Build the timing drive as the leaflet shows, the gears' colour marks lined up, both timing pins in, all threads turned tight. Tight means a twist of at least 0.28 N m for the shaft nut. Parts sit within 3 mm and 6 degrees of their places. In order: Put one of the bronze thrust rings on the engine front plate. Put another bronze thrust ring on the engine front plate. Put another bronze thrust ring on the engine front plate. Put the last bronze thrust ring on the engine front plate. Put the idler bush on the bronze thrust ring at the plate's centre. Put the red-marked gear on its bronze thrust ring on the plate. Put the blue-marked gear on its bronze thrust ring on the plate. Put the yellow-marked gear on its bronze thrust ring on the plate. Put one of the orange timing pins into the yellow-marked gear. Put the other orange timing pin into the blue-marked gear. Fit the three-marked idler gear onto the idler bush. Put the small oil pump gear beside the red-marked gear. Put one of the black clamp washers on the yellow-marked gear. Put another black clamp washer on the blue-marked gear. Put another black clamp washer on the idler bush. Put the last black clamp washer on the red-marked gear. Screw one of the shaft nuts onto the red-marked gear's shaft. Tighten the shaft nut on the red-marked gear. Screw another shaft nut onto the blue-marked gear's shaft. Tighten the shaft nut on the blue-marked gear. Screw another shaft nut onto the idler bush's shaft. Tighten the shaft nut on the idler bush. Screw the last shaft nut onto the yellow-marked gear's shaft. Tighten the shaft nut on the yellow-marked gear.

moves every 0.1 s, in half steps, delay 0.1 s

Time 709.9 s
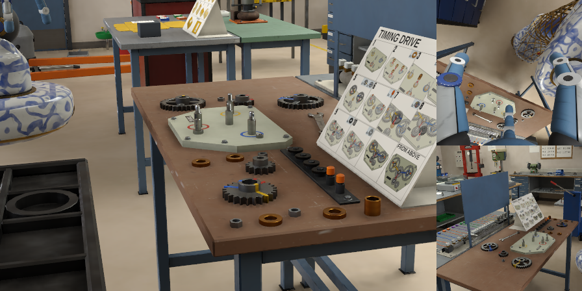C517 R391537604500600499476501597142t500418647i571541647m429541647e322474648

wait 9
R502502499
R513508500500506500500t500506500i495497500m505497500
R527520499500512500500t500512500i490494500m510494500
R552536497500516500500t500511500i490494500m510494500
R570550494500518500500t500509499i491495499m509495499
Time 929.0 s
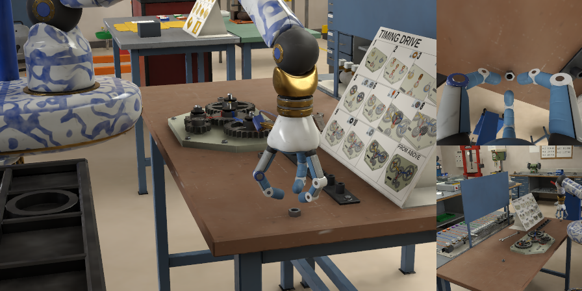C517 R527608524499600501599501515031t500476633i520511633m480511633e490505583

hold
hold
hold
R502512499497500499500
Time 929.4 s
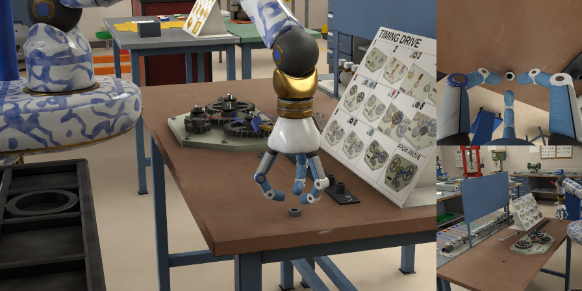C517 R527609524499600500598501518031t500476633i520511633m480511633e490505583

R503524501497498499500
R503532501
R502530499499498498500t500503500i498499500m503499499e508524497
R502524499t500505500i496498500m505498499
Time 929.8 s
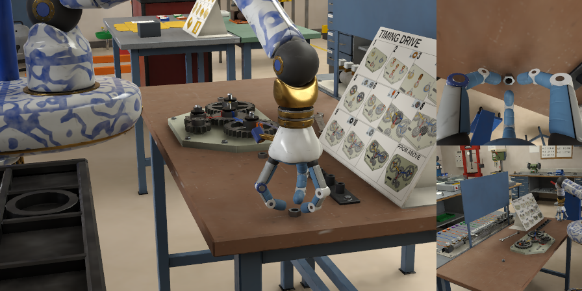C517 R528614524500600499598500519031t500476633i520511633m480511633e491507583

R501516502500498500500t500505500i496498500
R500508500t500504500i496498500m504498500
Rt500503500i496498500m504498500
Rt500503500i496498500m504498500
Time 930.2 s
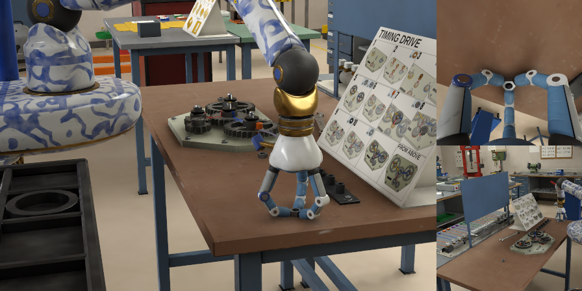C517 R528616524500600499598500520020t500482632i515509632m485509632e492510582

Rt500503500i496498500m504498500
Rt500500499i499499499m501499499
Rt500502498i496497497m504497497
Rt500505496i492496494m508495494
Ri492496495
R498498501
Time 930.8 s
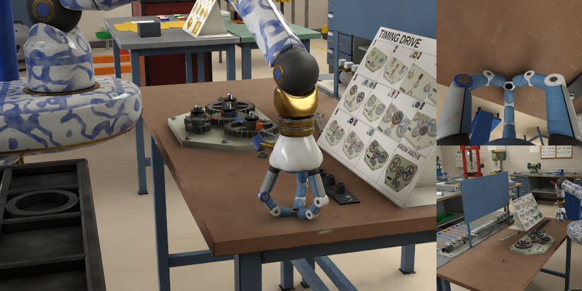C517 R528617524500600499598500520015t500484631i513507631m487507631e492510582

R499486503500494500500
R499472509500488500500
R496466537500478500500
R492466568500470500500
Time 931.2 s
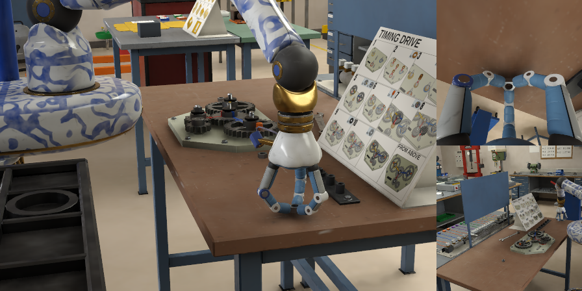C517 R528614525500600499597500524014t500484631i513507631m487507631e491508583

R491468601500462500500
R489472618501458502500e486436579
R488474627501452502500e480440581
R488474629501450502500
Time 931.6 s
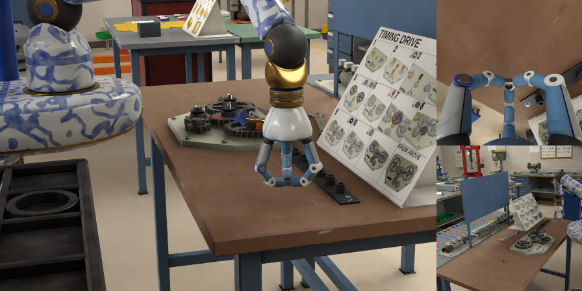C517 R526608543501600499588499548014t500484631i513507631m487507631e489494596

R486474630501446502500
R486474630501444502500
R488474627501444502500e462454566
R488476627501442502500
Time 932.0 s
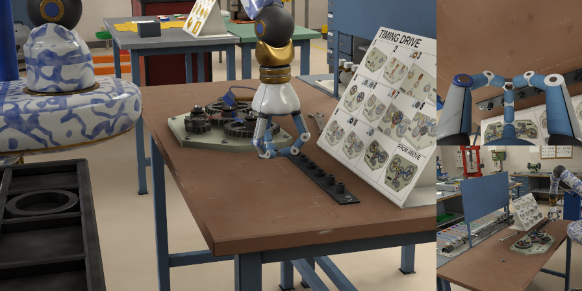C517 R523602570501600499563500578014t500484631i513507631m487507631e481481611

R486476630499442503500
R486474630499442503500
R488474627501442502500
R487476625501442504500e458478549
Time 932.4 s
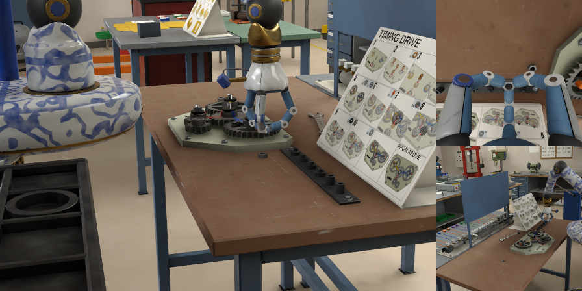C517 R521597597501600498525501597014t500484631i513507631m487507631e472473624

R487476625501444502500e459482551
R488476623501446502500e460486544
R490484610501450502500e471492533
R491494594501452502500e482498528
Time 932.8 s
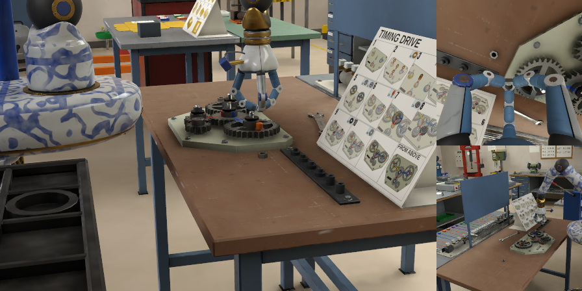C517 R518592624500600499484501599014t500484631i513507631m487507631e463469634

R492510575503456501500e495506521
R494520555502460499500
R498520537502466499500
R499512522500472500500
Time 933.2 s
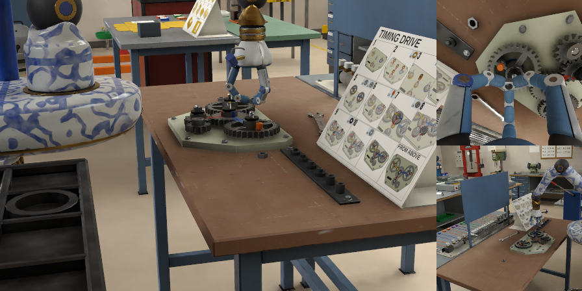C517 R516593640500600499453501588014t500484631i513507631m487507631e461470639

R499506509500482500500
hold
hold
hold
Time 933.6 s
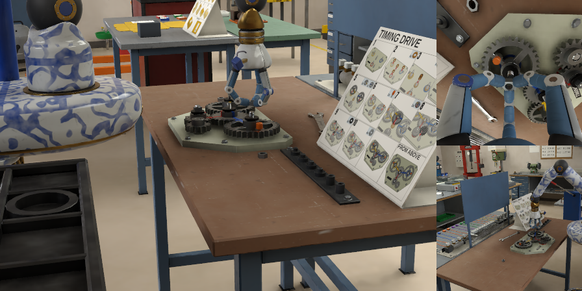C517 R516595643500600499441501581014t500484631i513507631m487507631e462471639

hold
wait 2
R499502498500492500500
R497506499501476502500
R497508499501464502500
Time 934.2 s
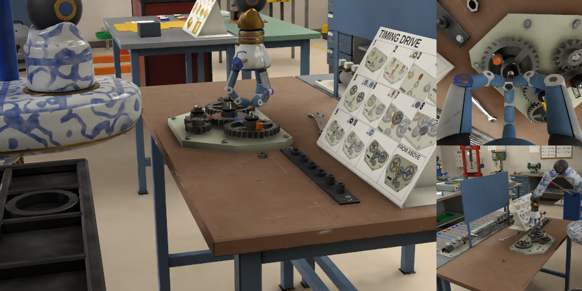C517 R516595643500600499440501580014t500484631i513507631m487507631e462471639

R497508499500460500500
R497508499502462499500
R499508498502462499500
R499510498500470500500t500504498i494495496
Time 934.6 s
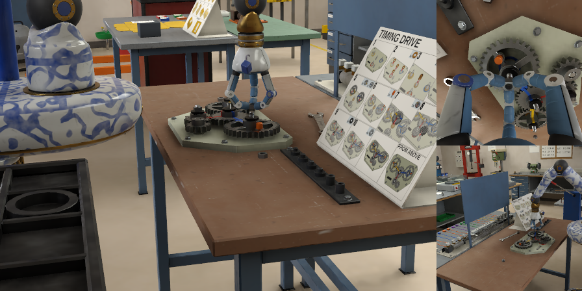C517 R515597643500600500421500561014t500484631i513507631m487507631e464471636

R500510500
R500508500
R500506500
R500506500
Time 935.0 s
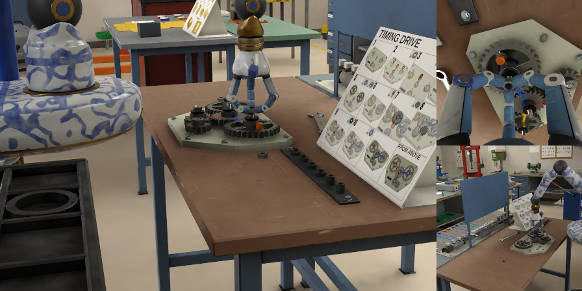C517 R515599643500600500413500550014t500484631i514506631m488507631e466472635

R500508500500500500500
R500498500
Rt500505497i493497496m505497498
hold
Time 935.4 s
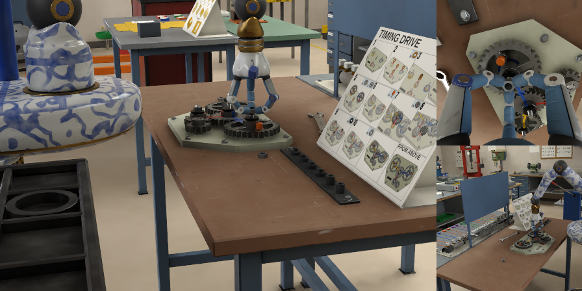C517 R515599643500600500413500549014t500483632i514506631m488507630e466472635

hold
hold
hold
hold
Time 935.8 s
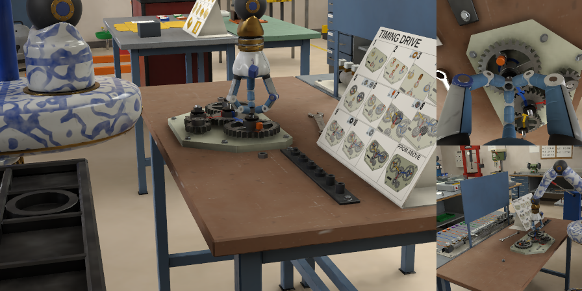C517 R515599643500600500413500550014t500484631i513506631m488507631e466472635

R500502500
R500504500
R500504500
R500504500
hold
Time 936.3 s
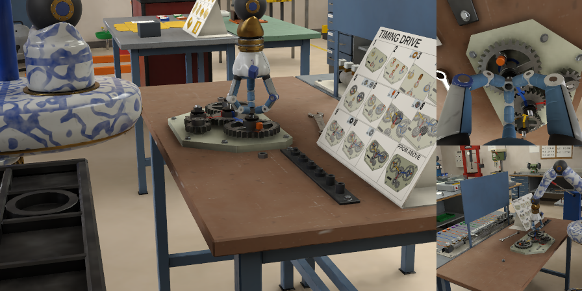C517 R515599643500600500413500550014t500484631i513506631m488507631e466472635

hold
R500500500
hold
R499500498
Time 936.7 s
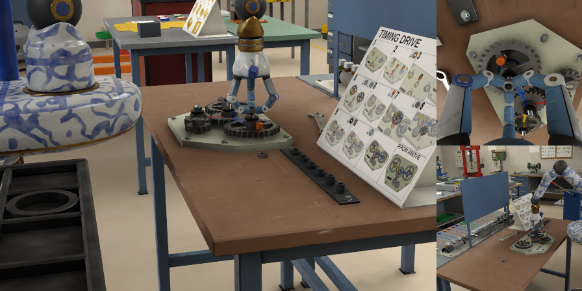C517 R515599643500600500413500550014t500484631i513506631m488507631e466472635

R499498498
R498500501
R498502501
hold
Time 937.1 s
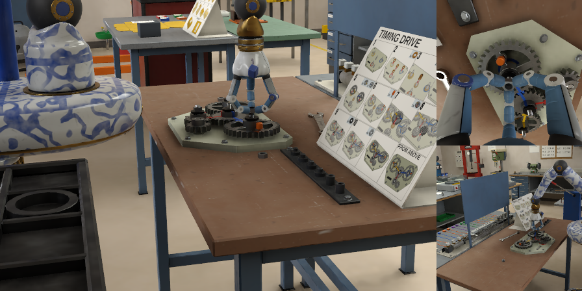C517 R515599643500600500413500550014t500484631i513507631m488507631e466472634

R500504500
hold
hold
R500502500
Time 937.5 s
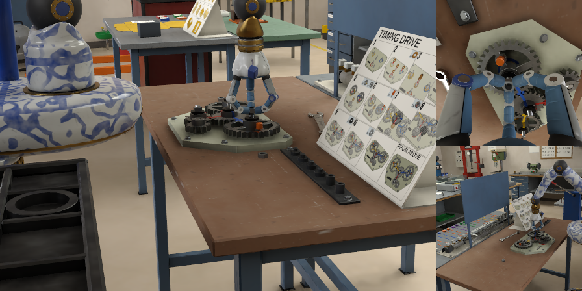C517 R515599643500600500413500550014t500484631i513507631m488507631e466472634

R501500502
R501500504
R501498502
R503496501
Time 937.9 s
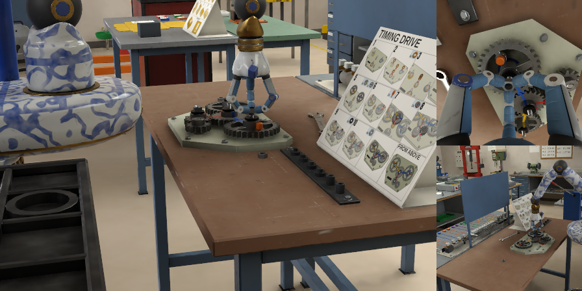C517 R515599643500600500413500550014t500484631i513506631m488507631e466472635

R503498501
R502502499
R500506500
hold
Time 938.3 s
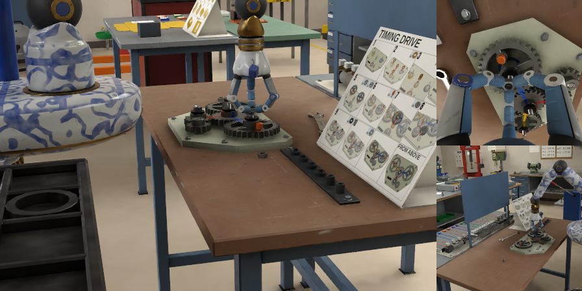C517 R516599643500600500413500550014t500484631i513507631m488507631e466472635

R500504500
R497504499
R499502496
R501500497
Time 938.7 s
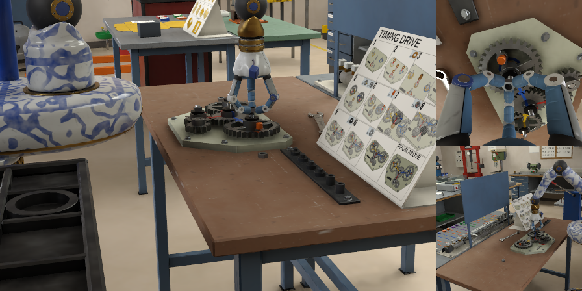C517 R516599643500600500413500550014t500484631i513506630m487507631e466472635

hold
R501502502
R501504502
R500504500
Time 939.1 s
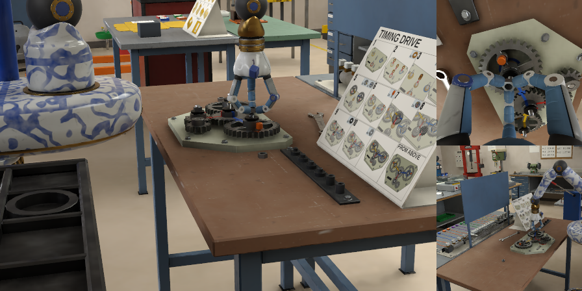C517 R516599643500600500413500550014t500484631i513507630m488507631e466472635

hold
R499502498
R499500496
R499502498
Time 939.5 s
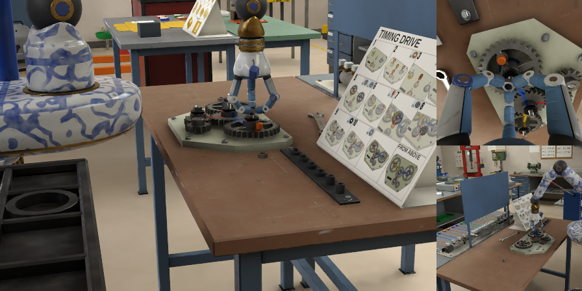C517 R516599643500600500413500550014t500484631i513506630m488507631e466472634

hold
R500504500
R499506498
hold
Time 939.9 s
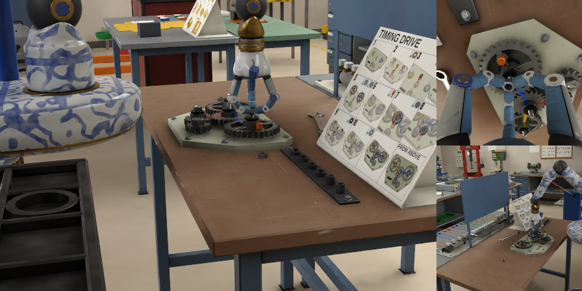C517 R516599643500600500413500550014t500484631i513507630m487507631e466472634

R499502496t500506497i494497498m506496497
hold
R497502499
hold
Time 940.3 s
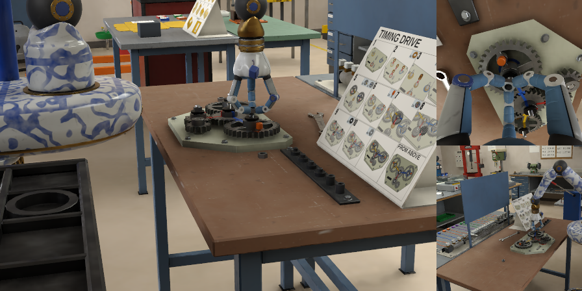C517 R516599643500600500413500550014t500484631i513507631m487507631e466472634

R500504500
hold
R497502497
R495500498
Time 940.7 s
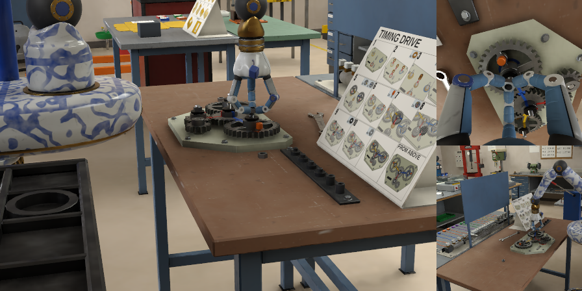C517 R516599643500600500413500550014t500484631i513507631m487507631e466472634

R495500498
R495500498
R496498501
R501500502
